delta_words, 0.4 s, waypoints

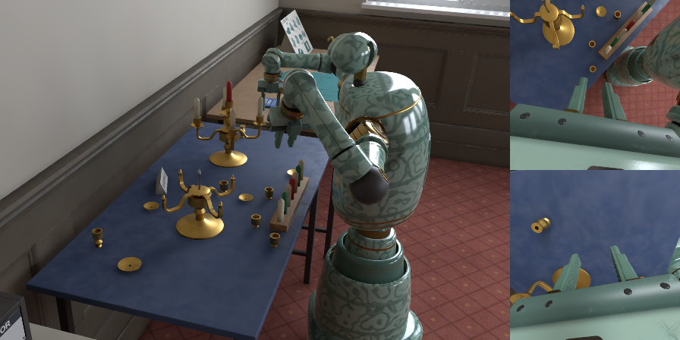R 94 819 2225, 0 100 -7, 98 -1 -17, 50. L 100 602 1373, -11 90 42, 97 -1 26, 26. Base. Camera 985, 2 45 89, 100 -3 0

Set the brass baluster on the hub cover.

R left 119 down 99 away 63 tipnear 3 cw 27 tipleft 2 L right 0 B500500500
